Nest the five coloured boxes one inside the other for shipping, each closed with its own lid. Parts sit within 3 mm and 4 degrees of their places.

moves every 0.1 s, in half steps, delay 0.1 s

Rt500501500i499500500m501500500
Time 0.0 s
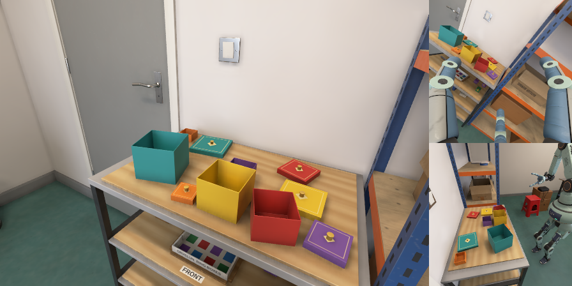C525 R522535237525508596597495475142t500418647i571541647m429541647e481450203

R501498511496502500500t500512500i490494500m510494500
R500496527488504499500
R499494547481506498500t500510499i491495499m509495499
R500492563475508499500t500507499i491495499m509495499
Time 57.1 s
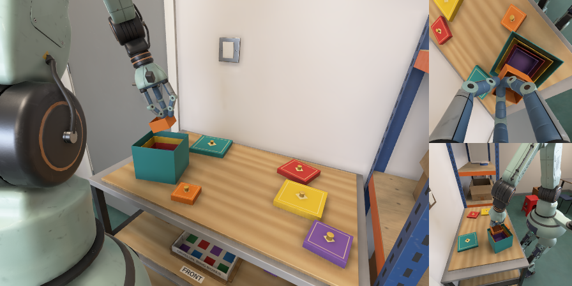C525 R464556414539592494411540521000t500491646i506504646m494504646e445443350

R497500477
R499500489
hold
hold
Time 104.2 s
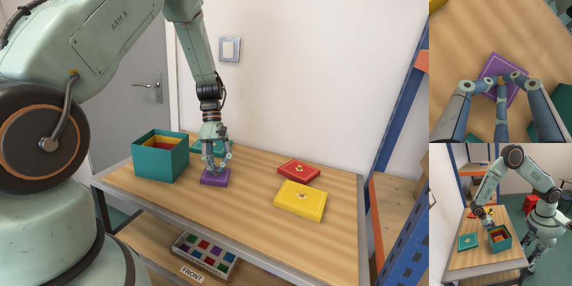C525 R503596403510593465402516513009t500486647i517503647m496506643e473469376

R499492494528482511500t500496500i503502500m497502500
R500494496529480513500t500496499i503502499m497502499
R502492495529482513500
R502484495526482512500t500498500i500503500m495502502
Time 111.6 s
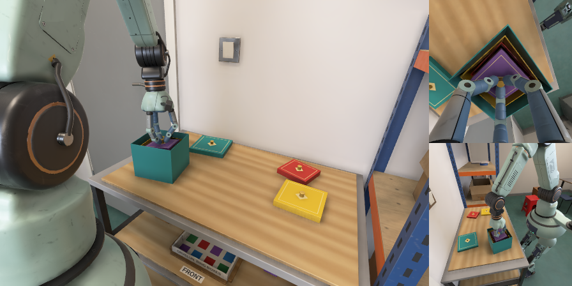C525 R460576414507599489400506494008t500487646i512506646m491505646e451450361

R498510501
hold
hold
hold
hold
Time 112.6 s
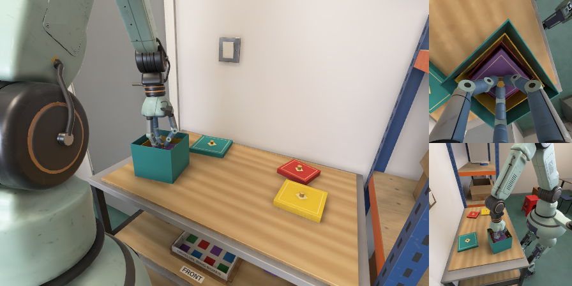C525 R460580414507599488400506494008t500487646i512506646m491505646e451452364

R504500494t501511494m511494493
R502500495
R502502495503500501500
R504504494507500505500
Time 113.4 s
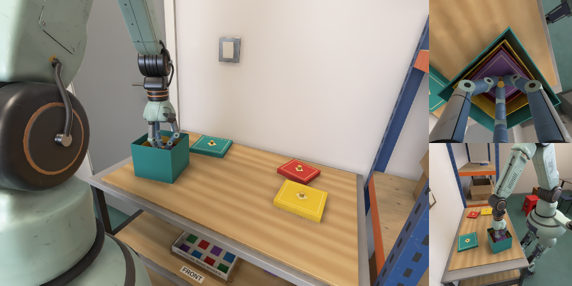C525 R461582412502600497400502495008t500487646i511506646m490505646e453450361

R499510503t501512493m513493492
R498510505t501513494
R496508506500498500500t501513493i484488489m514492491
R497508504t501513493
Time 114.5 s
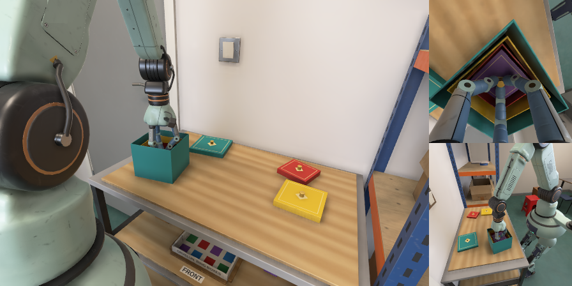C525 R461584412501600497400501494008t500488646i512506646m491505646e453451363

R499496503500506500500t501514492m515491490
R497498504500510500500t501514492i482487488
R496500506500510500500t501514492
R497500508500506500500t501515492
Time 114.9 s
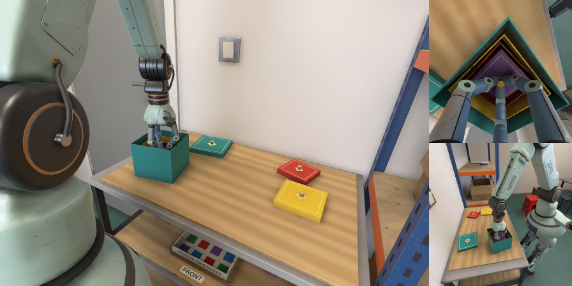C525 R460584413501600497400501500008t500488646i512506646m491505646e453451363

R497500508500504500500t501515492
R496500506t501515492
R496500506t501515492
Rt501515492
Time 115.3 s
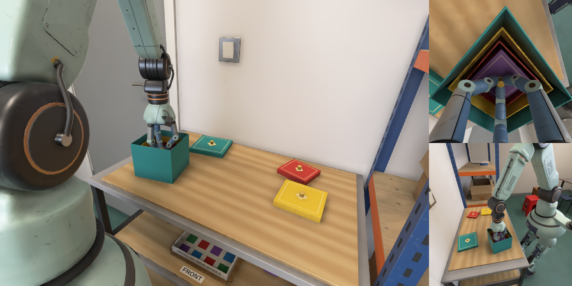C525 R460584415501600497400501502008t500488646i512506646m491505646e453452364

R500500500t501515492
R502498495t501515492
R504498491t501515492
R504500491t501515492
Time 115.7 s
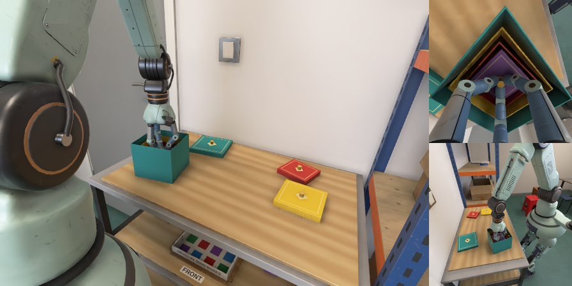C525 R460584414501600497400501502008t500488646i511506646m491505646e453451363

R504502494t501515492
R501504497t501515492
Rt501515492m515491491
Rt501515492
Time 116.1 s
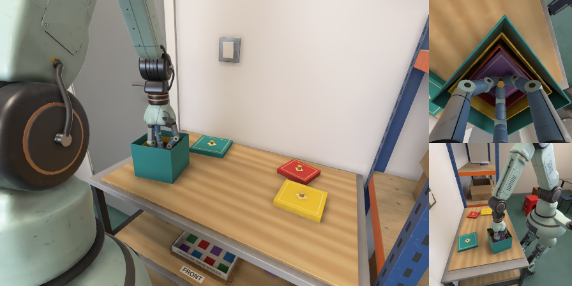C525 R460584413501600497400501502008t500488646i511506646m491505646e453451363

Rt501515492
Rt501515492
Rt501515492
Rt501515492
R500498500t502515492
R501496502500498500500t502515492
R502498504500492500500t502515492
R502500504500492500500t502515492
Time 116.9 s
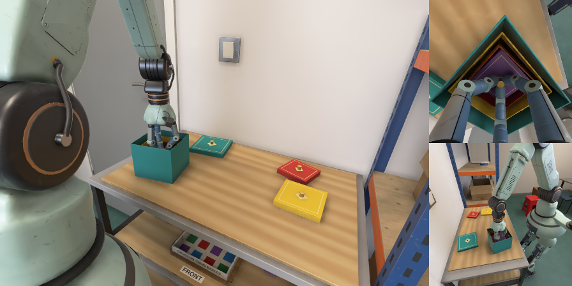C525 R460584413501600497400501500008t500488646i511506646m491505646e453451363

R501504502t502515492
Rt502515492
Rt502515492
Rt502515492m514492491
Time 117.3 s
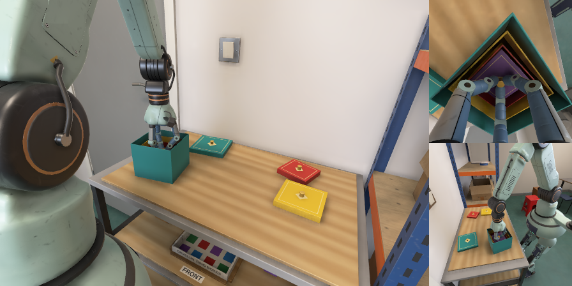C525 R461584414501600497400501497008t500488646i511506646m491505646e453452363

Rt502515492
Rt502515492
Rt501508496i490493494m508495496
R500498500t500501500i499499500m501499500
Rt500498500i502501500m498501500
R500496500t500496500i503502500m497502500
R500496500t500496499i503502499m496502499
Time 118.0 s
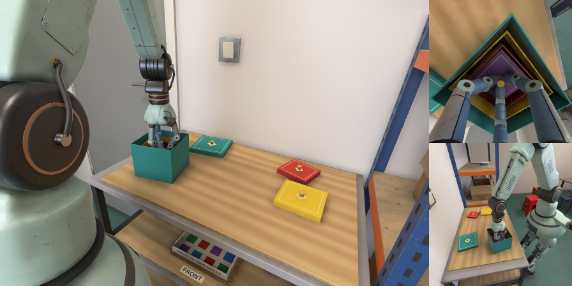C525 R461584414501600497400501497013t500485646i514507646m489506646e453451363

R500494500
R500492500t500498500i502501500m496502500
R500486500m497502501
R500478500t500499501i501501501
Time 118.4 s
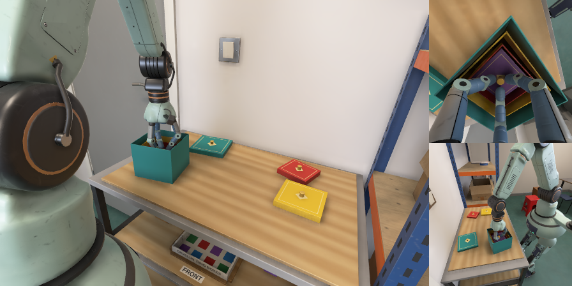C525 R461582414501600497400501497020t500482646i516509646m484509646e453450362

R500468500
R500456500
R500448500
R500448500
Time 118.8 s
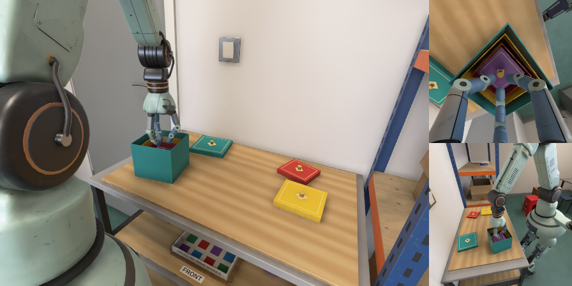C525 R461573414501600497400501497022t500481647i517510647m484509646e452446355

R500456500
R501470502
hold
R500498500
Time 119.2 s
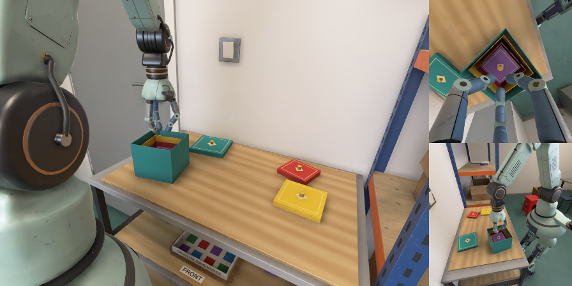C525 R461566414501600497400501497022t500481647i517510647m484509646e451444351

hold
hold
R522500500500502500500
R549500500500506500500
R575500498500512500500
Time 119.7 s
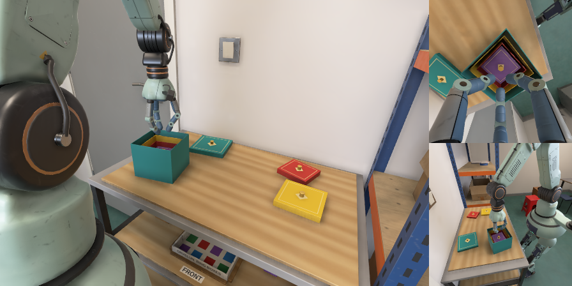C525 R464566414501600497400501499022t500481647i517510647m484509646e453445352

R590500497500514500500
R599502497502516499500
R605504499502516499500
R606506498500516500500
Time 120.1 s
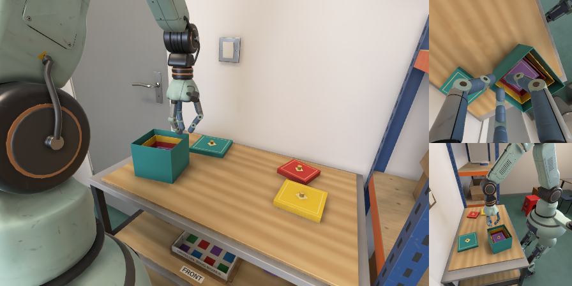C525 R484566413500600498400501510022t500481647i517510647m484509646e461447353

R606512498500516500500
R602518498501516497500
R601524496501516497500
R602526498501516497500
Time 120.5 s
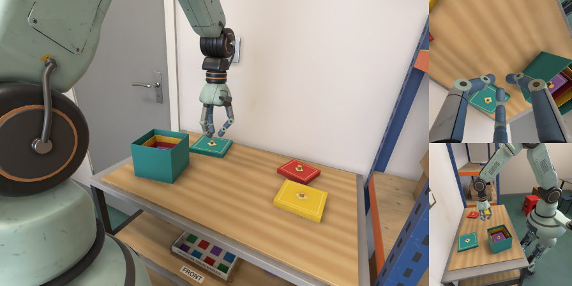C525 R507569413500600498402500522022t500481647i517510647m484509646e472453357

R604526497502516499500
R602526498502516499500
R602526498501516497500
R602526498501516497500
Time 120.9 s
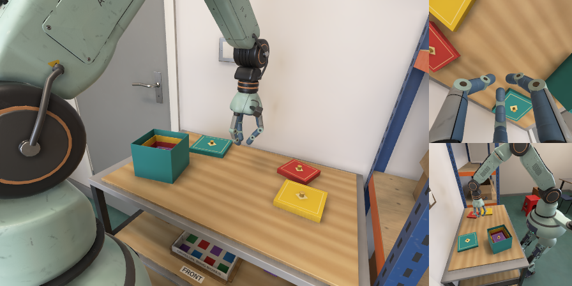C525 R530575412499600499406500534022t500481647i517510647m484509646e485462361

R602528498502518499500
R602528498502518499500
R602526498501516497500
R596524499501514497500
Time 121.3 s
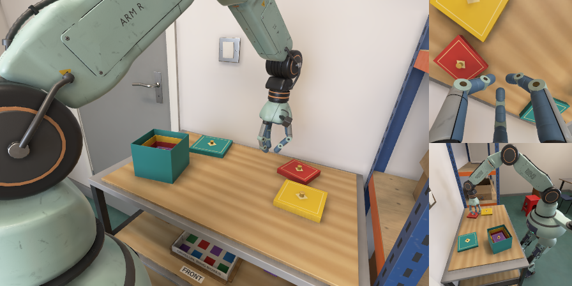C525 R553581411499600499411500546022t500481647i517510647m484509646e498475363

R587522499502514499500
R566518498502510499500
R550512497501508497500
R531506500
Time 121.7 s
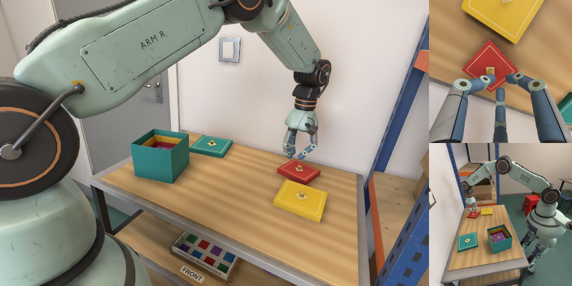C525 R569585411499600500415499553022t500481647i517510647m484509646e506485364

R521506501500504500500
R509504500500502500500
hold
R500498500
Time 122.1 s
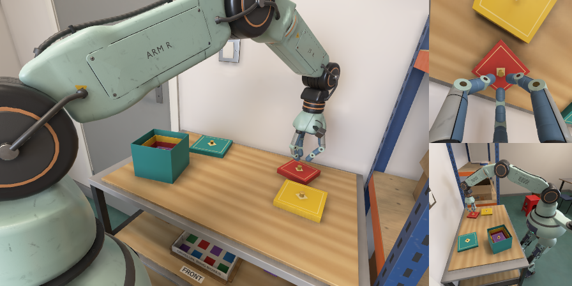C525 R574586411500600500417500555022t500481647i517510647m484509646e509489364

hold
hold
R499516498
R496530497
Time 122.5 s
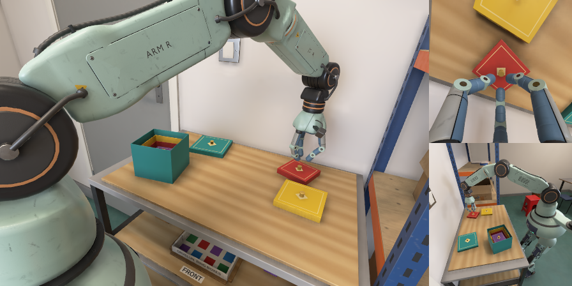C525 R574588411500600500417500555022t500481647i517510647m484509646e509490364

R497534499
R500530500
R500524500
R500518500
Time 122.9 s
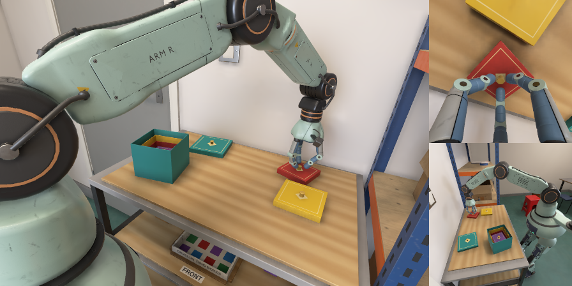C525 R573594411500600500417500555022t500481647i517510647m484509646e510493364

hold
hold
hold
Rt500505500i495497500m504498500
hold
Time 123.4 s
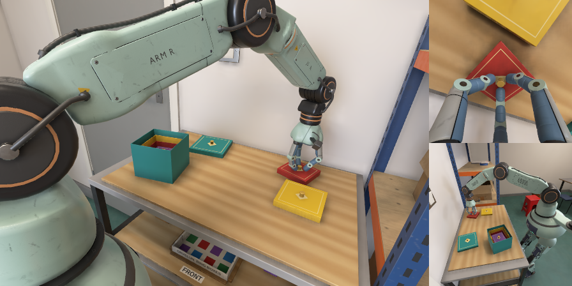C525 R573595411500600500417500555020t500482647i516509647m484509647e510493365

Rt500505500i495497500m504498500
Rt500505500i495497500m504498500
Rt500505500i497498500m504498500
Rt500502499i497498498m502499499
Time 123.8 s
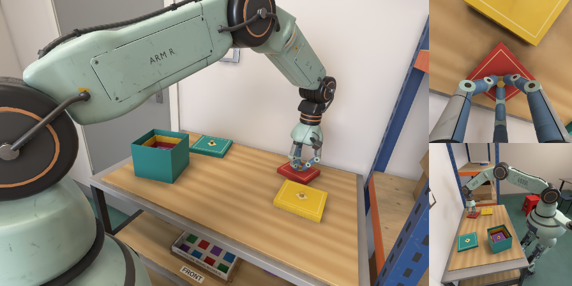C525 R573595411500600500417500555011t500487648i512507648m488507647e510493365

R500502500t500507496i490494494m509495495
Rt500513492i482490488m516490489
Rt500516490i479488485m520488486
Rt500515491i480488486
R500496500
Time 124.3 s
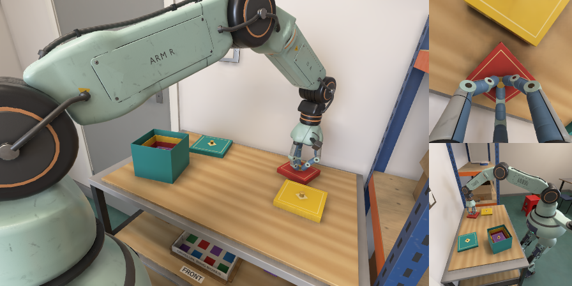C525 R573595411500600500417500555008t500489646i510506646m489506646e510493365

R500490500i481489487
R500482500t500515492
R500474500
R500468500
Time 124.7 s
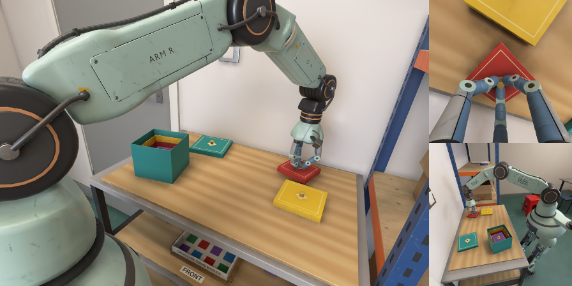C525 R573593411500600500417500555008t500489646i510506646m489506646e510491364

R500462500
R500462500
R500464500
R500476500
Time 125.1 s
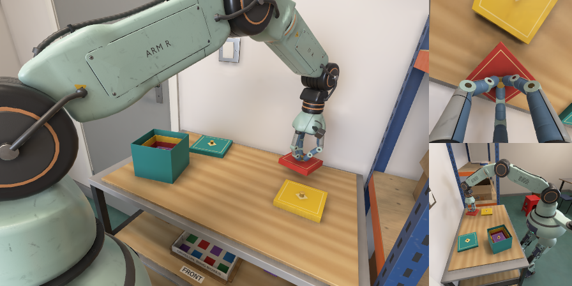C525 R573585411500600500417500555008t500488646i510506646m489506646e508487363

R500490500
hold
hold
R473492500500496500500
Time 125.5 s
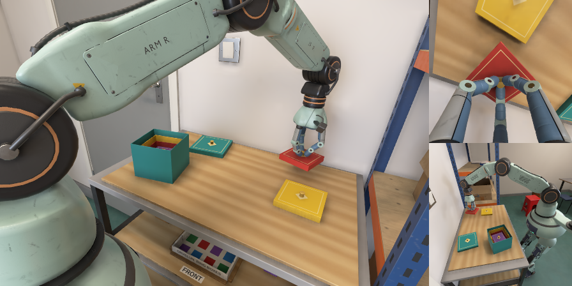C525 R573582411500600500417500555008t500488646i510506646m489506646e508487363

R445484501500492500500
R419478503500488500500
R404476505500486500500
R399474504500484500500
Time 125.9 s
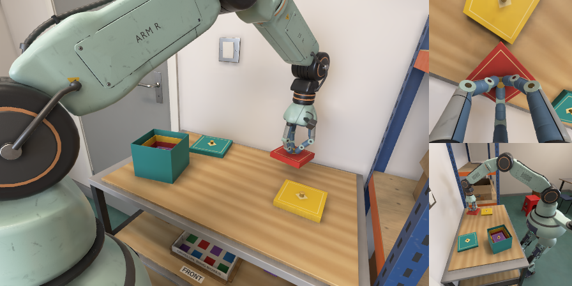C525 R560579411500600500413500549008t500488646i510506646m489506646e498473362

R399474504499484503500
R396474503499484503500
R397474505500484500500
R397474505500484500500
